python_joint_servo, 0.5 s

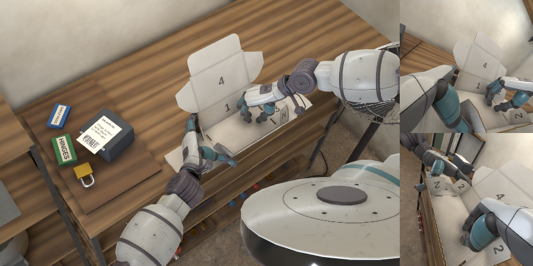R joints 43 87 -60 109 92 -27 -23, 519 -475 883, 0 0 -100, 81 58 0, 13, tips 22 42 152, 29 73 154, 6 77 154. L joints 48 17 -75 99 1 -27 112, 535 -325 892, -10 -90 -43, -99 13 -3, 119, tips 19 39 134, 30 -160 130, 5 -139 150. Torso joints 539. Base. Camera 26 310 2158, 37 -40 -84, -68 -74 5
right.servo_j([0.758, 1.526, -1.051, 1.906, 1.602, -0.470, -0.396])
right.gripper.move(0.013)
right.move_thumb(0.022, 0.042, 0.152)
right.move_index(0.029, 0.073, 0.154)
right.move_middle(0.006, 0.077, 0.154)
left.servo_j([0.837, 0.291, -1.309, 1.735, 0.011, -0.480, 1.953])
left.gripper.move(0.119)
left.move_thumb(0.019, 0.039, 0.134)
left.move_index(0.030, -0.160, 0.130)
left.move_middle(0.005, -0.139, 0.150)
torso.move(0.539)
base.move(0.000, 0.000, 0.000)

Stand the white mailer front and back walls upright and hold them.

right.servo_j([0.755, 1.522, -1.055, 1.900, 1.603, -0.465, -0.400])
right.gripper.move(0.018)
right.move_thumb(0.022, 0.039, 0.153)
right.move_index(0.029, 0.077, 0.155)
right.move_middle(0.006, 0.078, 0.155)
left.servo_j([0.833, 0.284, -1.299, 1.735, 0.004, -0.474, 1.954])
left.move_thumb(0.022, 0.034, 0.139)
left.move_index(0.030, -0.156, 0.133)
left.move_middle(0.006, -0.138, 0.148)
